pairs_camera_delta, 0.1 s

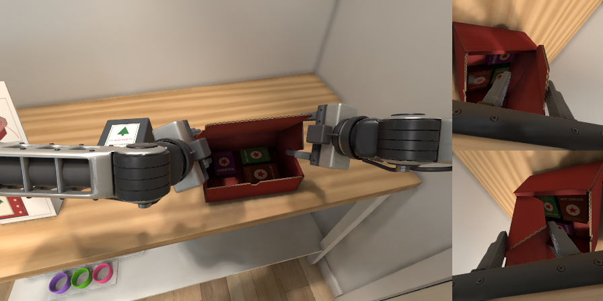R 152 -33 478, -42 -9 90, -13 99 4, 65. L -54 -6 461, 22 -16 96, -34 -94 -8, 55. Base. Head -5 48. Camera 484, 0 -67 -74

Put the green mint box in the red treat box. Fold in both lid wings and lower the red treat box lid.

R: position x=+1 y=+13 z=+9 rotation rx=-2.2 ry=+0.5 rz=-0.4 grip=-4 | L: position x=+3 y=+9 z=+6 rotation rx=-1.8 ry=-0.2 rz=+0.9 grip=-3 | base forward=+0 left=+0 turn_left=+0.0
